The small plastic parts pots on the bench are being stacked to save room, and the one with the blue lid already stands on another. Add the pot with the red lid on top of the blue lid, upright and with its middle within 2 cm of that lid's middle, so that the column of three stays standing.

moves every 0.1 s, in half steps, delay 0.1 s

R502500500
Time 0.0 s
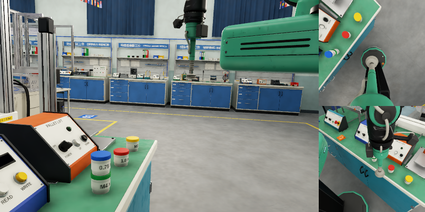C509 R526507448500600500580500560040e559381405

R494504499
R482512498
R462522497
R442534497500498500500
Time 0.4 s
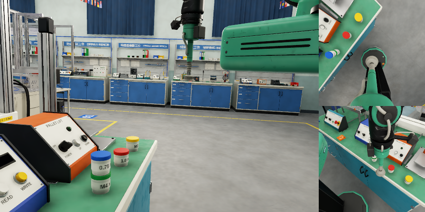C509 R523509448500600500580500560040e557382406

R428544494
R420550493
R416554495
R416556495
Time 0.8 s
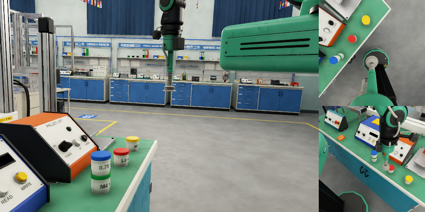C509 R504520447501600500580499560040e542391412

R420558493
R422562493
R424564494
R426568494
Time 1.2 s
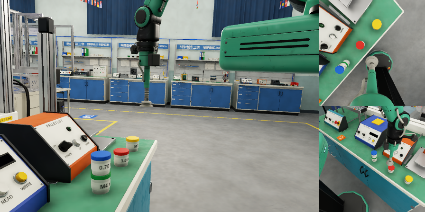C509 R488532446501600500580499560040e531401415

R434570492
R444574493
R458570496
R472562498
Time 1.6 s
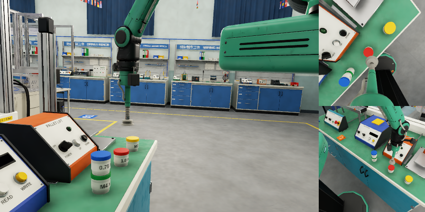C509 R474548445501600500580499560040e518417417

R486546499
R496532498
R500518498
hold
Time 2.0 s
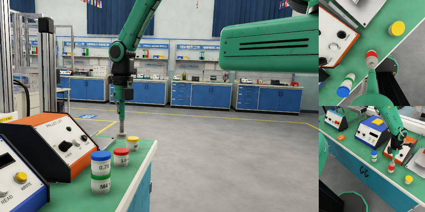C509 R471557444500600500580500560040e514427418

hold
R502498500
R502498500500500500460
R502508500
R502526500
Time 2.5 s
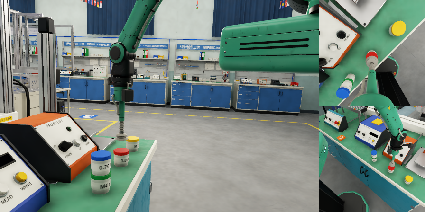C509 R471558445500600500580500560040e514427418

R504538500
R504538500
R502532500
R502524500
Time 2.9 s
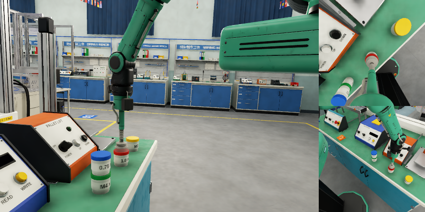C509 R471566445501600500580500560000e512433419

R502512500
hold
hold
hold
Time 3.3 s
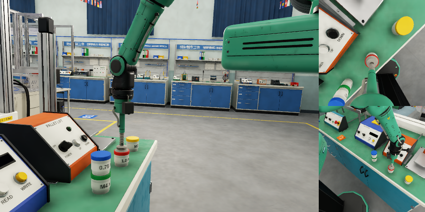C509 R471567444500600500580500560000e511436420

R500488500
R500468500
R498440498
R499420494
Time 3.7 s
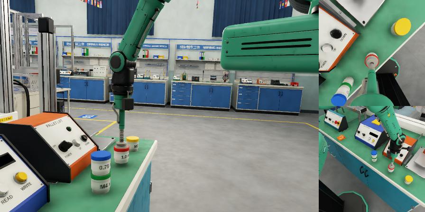C509 R471561444500600500580500560000e513430419

R498404482
R497402466
R493412445
R488430427
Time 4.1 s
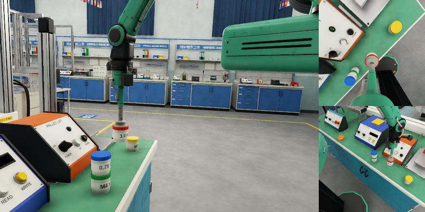C509 R470541437499600501580500560000e517414412

R486454410
R487474398
R487490396
R486498400
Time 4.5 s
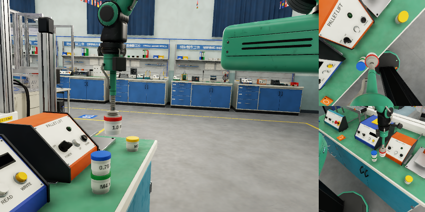C509 R467534419500600501580500560000e517408402

R489506413
R492512431
R496518457
R498520478
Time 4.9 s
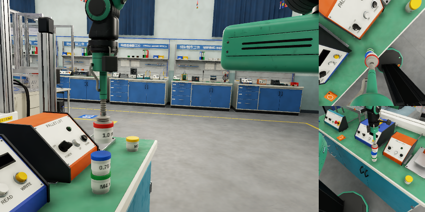C509 R465535402500600500580500560000e516407392

R499514492
R500506498
hold
hold
